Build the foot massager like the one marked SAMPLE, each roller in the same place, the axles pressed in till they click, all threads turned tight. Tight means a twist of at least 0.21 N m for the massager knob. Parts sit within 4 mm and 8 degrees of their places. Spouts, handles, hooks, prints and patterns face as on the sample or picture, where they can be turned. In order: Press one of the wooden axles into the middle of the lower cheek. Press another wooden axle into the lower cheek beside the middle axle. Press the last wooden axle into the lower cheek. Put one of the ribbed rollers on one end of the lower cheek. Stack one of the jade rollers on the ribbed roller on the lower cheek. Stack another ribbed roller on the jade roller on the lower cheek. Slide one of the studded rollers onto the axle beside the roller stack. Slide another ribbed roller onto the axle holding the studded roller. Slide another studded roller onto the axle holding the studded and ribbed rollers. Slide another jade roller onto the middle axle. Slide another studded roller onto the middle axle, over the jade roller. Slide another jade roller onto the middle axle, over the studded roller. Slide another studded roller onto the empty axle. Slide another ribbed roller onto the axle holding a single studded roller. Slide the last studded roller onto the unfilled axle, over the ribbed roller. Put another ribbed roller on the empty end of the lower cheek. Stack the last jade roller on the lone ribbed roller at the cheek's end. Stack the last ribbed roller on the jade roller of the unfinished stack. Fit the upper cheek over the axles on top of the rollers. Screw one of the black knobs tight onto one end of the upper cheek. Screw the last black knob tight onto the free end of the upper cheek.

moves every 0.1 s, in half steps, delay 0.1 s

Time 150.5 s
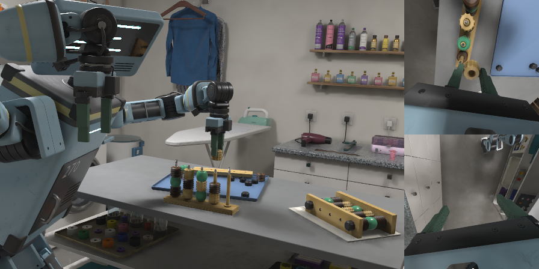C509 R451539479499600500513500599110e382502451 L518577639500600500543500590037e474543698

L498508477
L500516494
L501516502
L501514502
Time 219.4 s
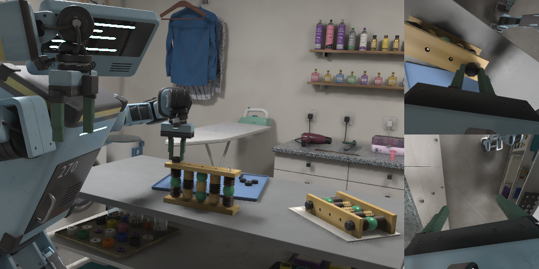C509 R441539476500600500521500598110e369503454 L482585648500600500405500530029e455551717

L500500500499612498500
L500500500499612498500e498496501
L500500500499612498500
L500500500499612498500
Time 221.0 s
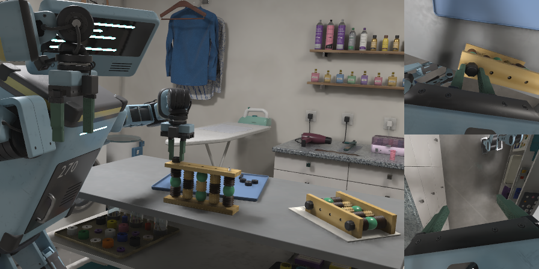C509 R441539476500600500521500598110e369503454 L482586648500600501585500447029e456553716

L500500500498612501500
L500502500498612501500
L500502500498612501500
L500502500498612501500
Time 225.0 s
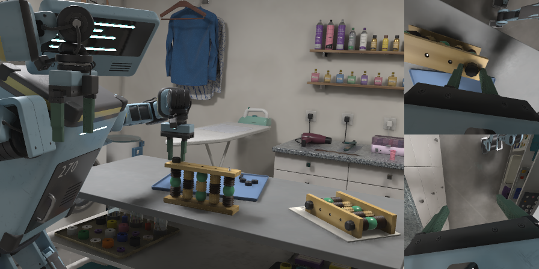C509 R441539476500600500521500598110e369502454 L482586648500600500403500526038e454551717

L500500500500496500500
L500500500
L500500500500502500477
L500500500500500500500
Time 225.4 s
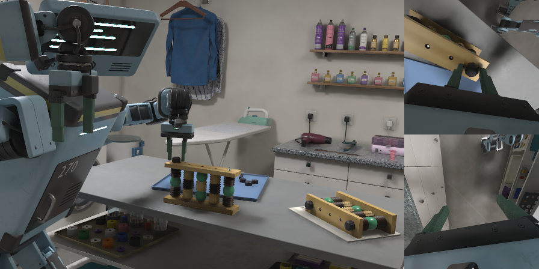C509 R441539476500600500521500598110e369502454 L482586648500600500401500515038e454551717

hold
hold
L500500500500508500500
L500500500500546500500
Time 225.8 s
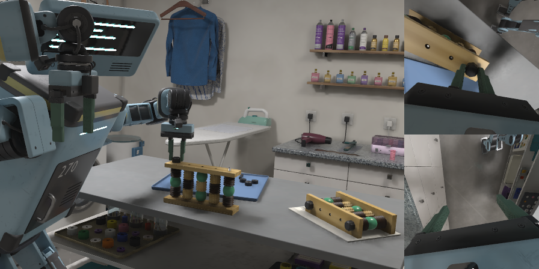C509 R441539476500600500521500598110e369502454 L482586648500600500401500515029e455551717

L500500500499588498500
L500500500499608498500
L500500500499612498500e498494501
L500500500499612498500
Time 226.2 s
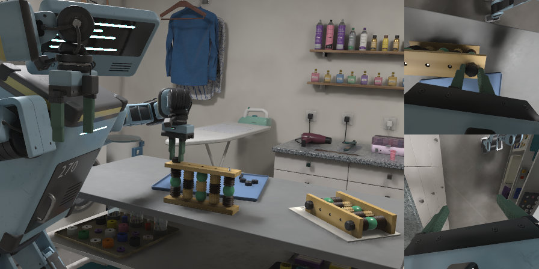C509 R441539476500600500521500598110e369502454 L482586648499600500423499564029e455552717

L500500500499612498500
L500500500497612499500
L500500500497612499500
L500500500497612499500
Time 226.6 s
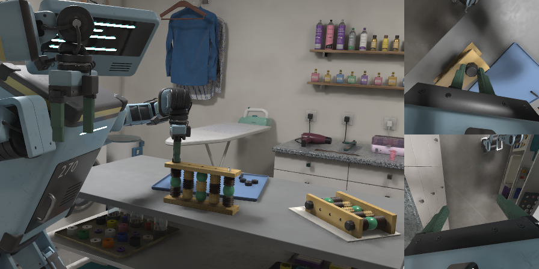C509 R441539476500600500521500598110e369502454 L482586648499600501495499600029e455552717

L499500498497614499500
L499500498497612499500
L499500498497612499500
L500500500497612499500e494494502
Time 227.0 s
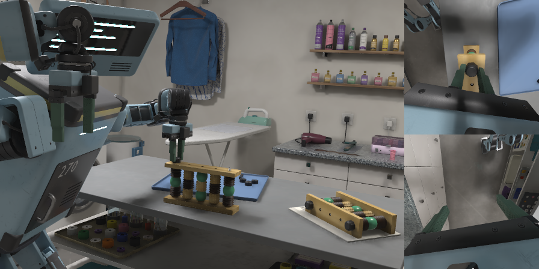C509 R441539476500600500521500598110e369502454 L482586648500600501570499571029e456553716

L500500500496612501500
L500500500496614501500
L499502498498612501500
L499502498498612501500
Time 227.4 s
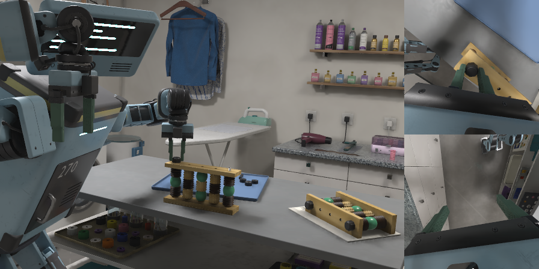C509 R441539476500600500521500598110e369503454 L482586649500600501599500485029e455553717

L499500498498612501500
L500500500498612501500
L500500500498612501500e496496501
L500500500499612503500
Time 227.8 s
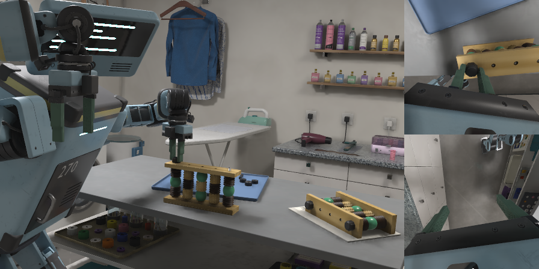C509 R441539476500600500521500598110e369503454 L482586648501600501564500424029e455553716

L500500500499614503500
L500500500498614501500
L500502500500612500500
L500502500500612500500
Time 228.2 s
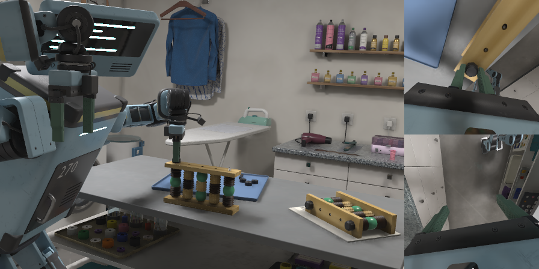C509 R441539476500600500521500598110e369503454 L482586648501600500476500403029e455554717

L500500500500604500500e500500500
L500500500500566500500
hold
L500500500500504500500
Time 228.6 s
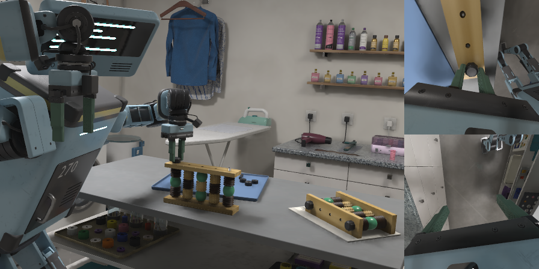C509 R441539476500600500521500598110e369502454 L482586648500600500426500432029e455554717

hold
hold
L500500500501454502510
L500500500501408502500
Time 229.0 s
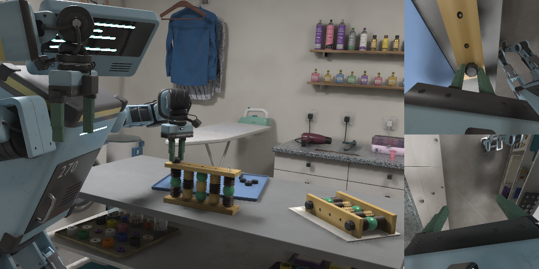C509 R441539476500600500521500598110e369502454 L482586648500600500434500425033e455554717

L500500500501390502500
L500500500500388500500
L500500500500386500500e495490504
L500500500500388500500
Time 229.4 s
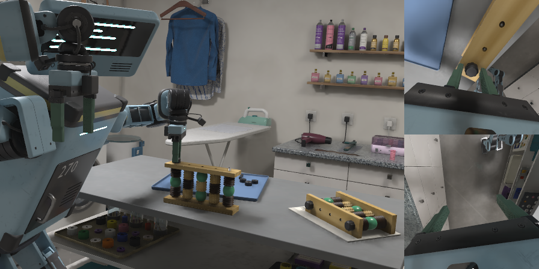C509 R441539476500600500521500598110e369502454 L482586648500600500500500400039e455554717

L500500500501388502500
L500502500501388502500
L500500500500388500500
L500500500500388500500
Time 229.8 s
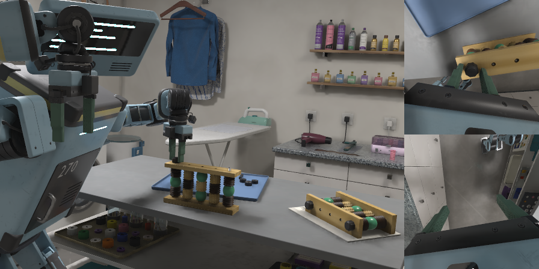C509 R441539476500600500521500598110e369502454 L482586648500600500574500433039e455553717

L500500500501388502500
L500500500501388502500
L500500500500388500500
L500500500500388500500
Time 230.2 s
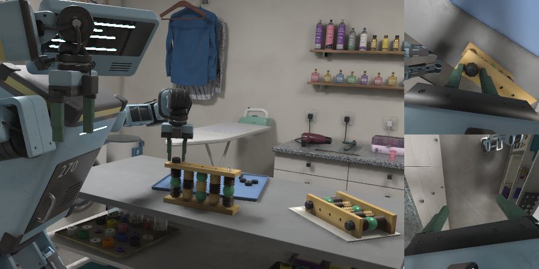C509 R441539476500600500521500598110e369502454 L482586648500600500598500520039e455553717

L500500500500388500500e497492503
L500500500501388502500
L500500500501388502500
L500500500500388500500
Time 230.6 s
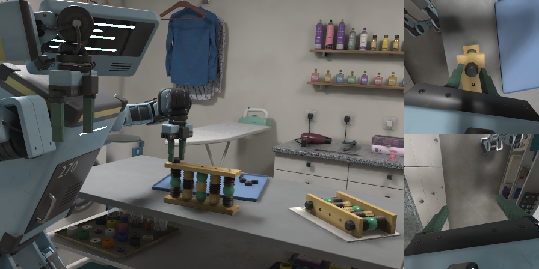C509 R441539476500600500521500598110e369502454 L482586648500600500560500580039e455552717

L500500500500388500500
L500500500500388500500
L500500500500388500500
L500500500500388500500
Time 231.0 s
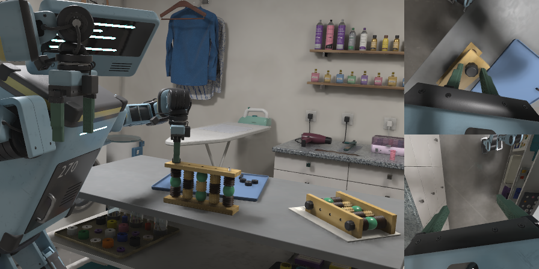C509 R441539476500600500521500598110e369502454 L482586648500600500472500596039e455552717

L500500500498388501500
L500500500498388501500e497492499
L500500500501388502500
L500500500501394502500
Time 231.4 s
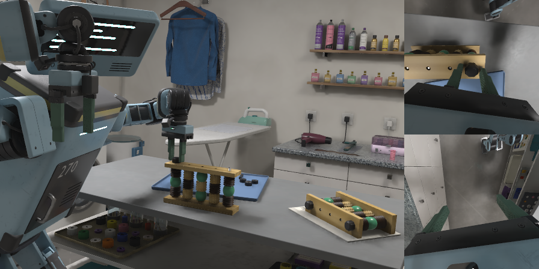C509 R441539476500600500521500598110e369502454 L482586648500600500410500544039e454551717

L500500500500434500500
L500500500500476500500
hold
hold
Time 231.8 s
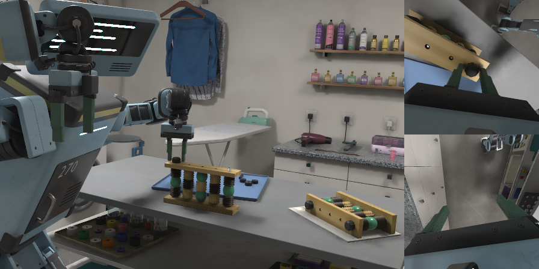C509 R441539476500600500521500598110e369502454 L482586648500600500401500515039e454551717

L500500500500500500476
hold
hold
hold
L500500500500508500500
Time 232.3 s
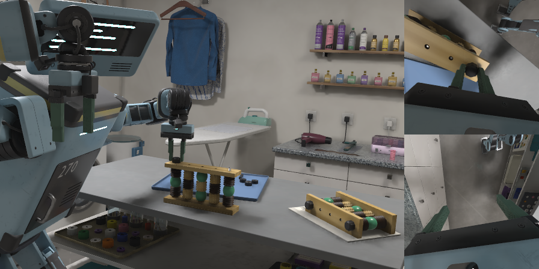C509 R441539476500600500521500598110e369502454 L482586648500600500401500515029e454551717

L500500500500546500500
L500500500499588498500
L500500500499608498500
L500500500499612498500
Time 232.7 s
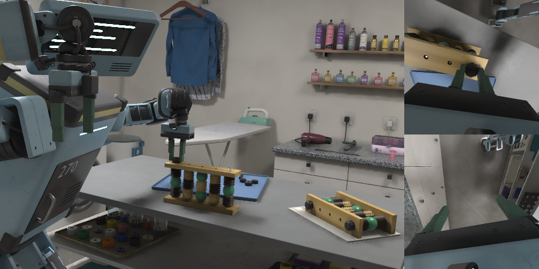C509 R441539476500600500521500598110e369502454 L482586648500600500417500555029e455552717

L500500500499612498500e498496501
L500500500499612498500
L500500500497612499500
L500500500497612499500
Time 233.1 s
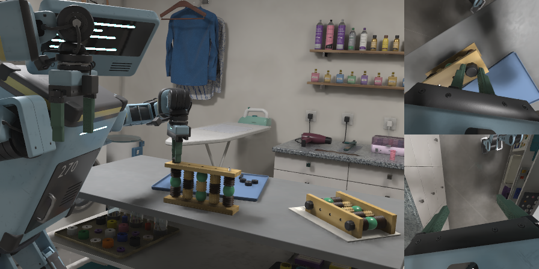C509 R441539476500600500521500598110e369502454 L482586648499600501474499597029e455552717

L500500500497612499500
L499500498497612499500
L499500498497612499500
L499500498497614499500e496494501
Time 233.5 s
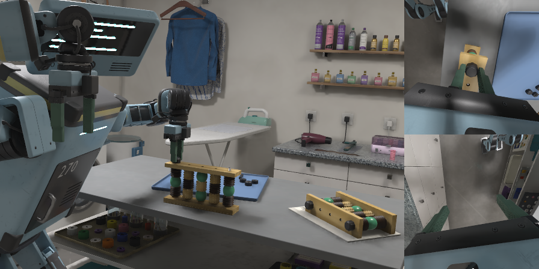C509 R441539476500600500521500598110e369502454 L482586648500600501554499584029e455553716

L500500500497612499500
L500500500496612501500
L500500500498612501500
L499500498498612501500
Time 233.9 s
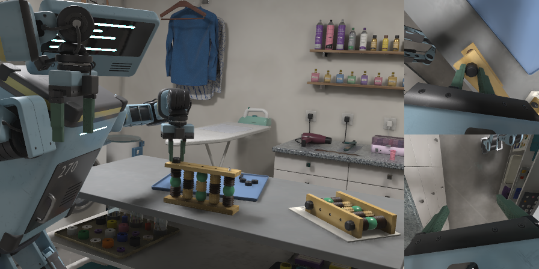C509 R441539476500600500521500598110e369502454 L482586648500600501600500506029e455553717

L499500498498612501500
L499500498498612501500
L500500500498612501500e496496501
L500500500498612501500
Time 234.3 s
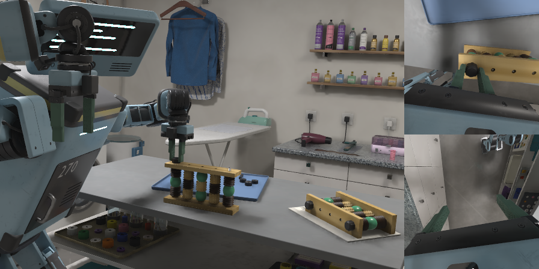C509 R441539476500600500521500598110e369502454 L482586648501600501579500438029e455553716

L500500500498612501500
L500500500498612501500
L500500500498612501500
L499500498500612500500
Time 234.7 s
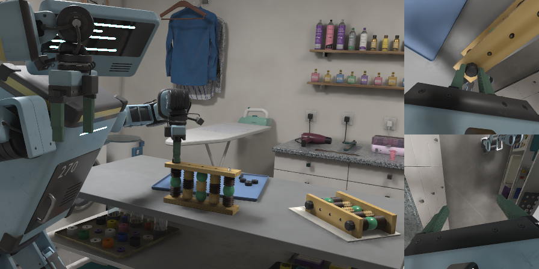C509 R441539476500600500521500598110e369503454 L482586648501600500508500400029e455553717

L499500498500612500500e499498503
L500500500500604500500
L500500500500566500500
L500500500500526500500
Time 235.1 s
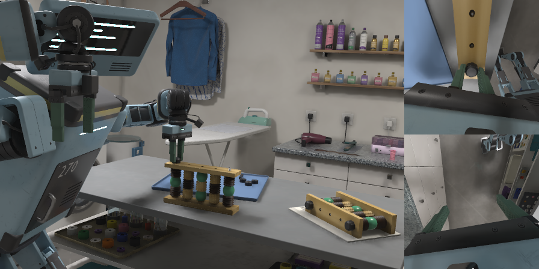C509 R441539476500600500521500598110e369502454 L482586648501600500433500426029e455553717

hold
hold
L500500500501452502510
L500500500501406502500
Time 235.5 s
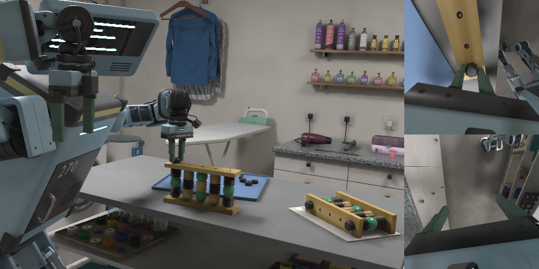C509 R441539476500600500521500598110e369502454 L482586648500600500427500431029e455553717

L500500500501388502500
L500500500500390500500
L500500500500388500500
L500500500500386500500
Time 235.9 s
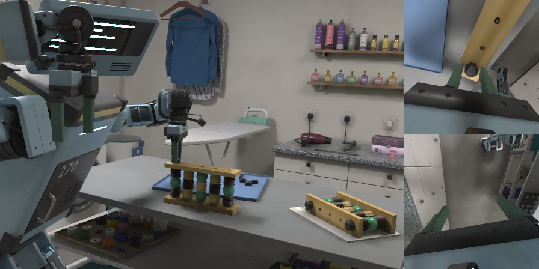C509 R441539476500600500521500598110e369502454 L482587648500600500500500400039e455553717

L500500500501388502500e499492503
L500500500501388502500
L500500500500388500500
L500500500500388500500
